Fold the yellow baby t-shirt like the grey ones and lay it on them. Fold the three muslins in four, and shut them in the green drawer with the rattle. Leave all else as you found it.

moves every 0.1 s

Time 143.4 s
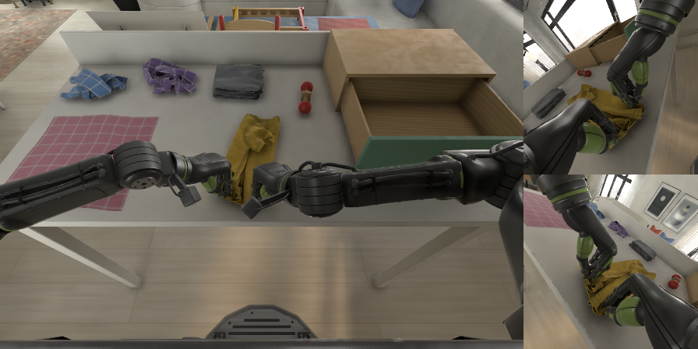C554 R502622325482598502461491592000t513544624i522553626m504557625r487547622l472549609e597569303 L480621329517598497434509425000t514460625i521450626m506448625r488453622l473451609e387577280 E500554

R503484501 L501484502
R502487501 L501487501
R501490501 L501490501
hold
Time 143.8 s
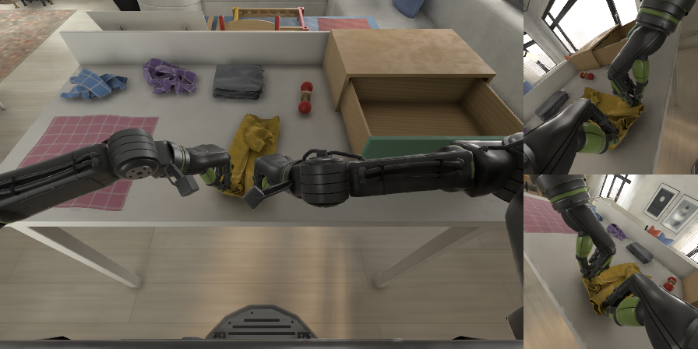C554 R503616326482598502461491592000t513544624i522553626m504557625r487547622l472549609e598566303 L481615330517598497434509425000t514460625i521450626m506448625r488453622l473451609e387575281 E500554

hold
hold
hold
R501495502499501499500 L501494501499499500500
R501489505498501498500 L501489504498498501500
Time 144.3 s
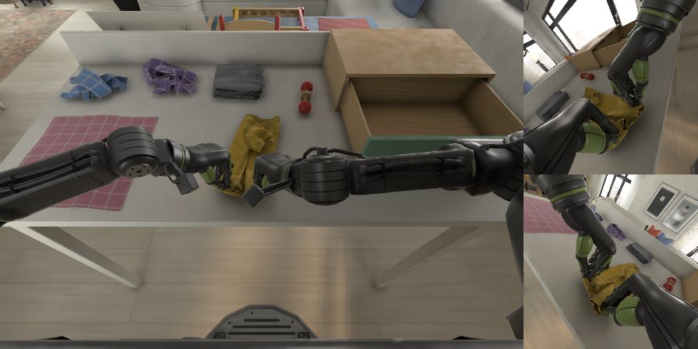C554 R503615326482598501462492592000t513544624i522553626m504557625r487547622l472549609e598565304 L481614331517598496435509425000t514460625i521450626m506448625r488453622l473451609e387574282 E500554

R502484509497502498500t509543472e497485505 L502484509497498502500
R502482511496503498500e497481506 L502482512497498503500
R502482513496503499500 L503482513497497504500
R502483514497502499500 L503483514497497503500
